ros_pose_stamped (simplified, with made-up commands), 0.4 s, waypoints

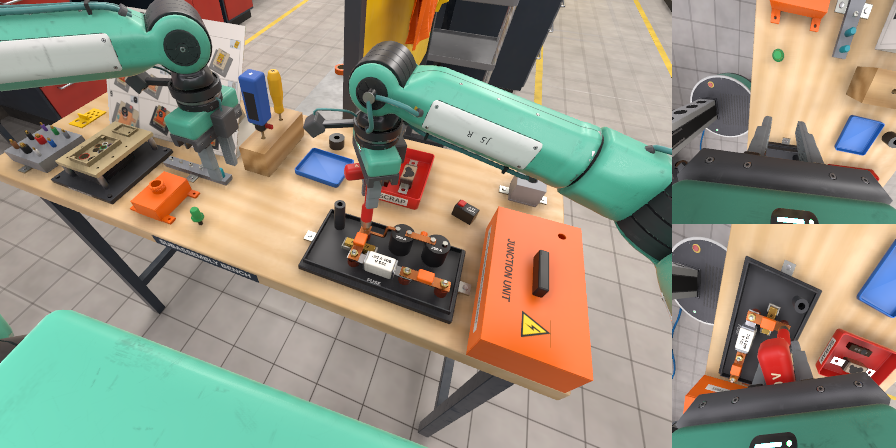R 530 101 133, 0 0 -100, 88 48 0, 21. L 482 355 170, 0 0 -100, 100 -7 0, 34. Base. Camera 128 27 543, 60 20 -77, 32 -95 0
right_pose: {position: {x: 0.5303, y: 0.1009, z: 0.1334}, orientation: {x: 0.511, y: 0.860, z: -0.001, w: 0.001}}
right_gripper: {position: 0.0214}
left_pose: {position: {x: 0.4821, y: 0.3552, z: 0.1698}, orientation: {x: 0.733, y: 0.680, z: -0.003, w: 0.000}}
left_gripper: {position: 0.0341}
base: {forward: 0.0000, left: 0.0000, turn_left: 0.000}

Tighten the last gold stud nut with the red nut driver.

right_pose: {position: {x: 0.5309, y: 0.1025, z: 0.1333}, orientation: {x: 0.053, y: 0.999, z: 0.000, w: 0.003}}
right_gripper: {position: 0.0000}
left_pose: {position: {x: 0.4823, y: 0.3550, z: 0.1698}, orientation: {x: 0.733, y: 0.680, z: -0.003, w: 0.000}}
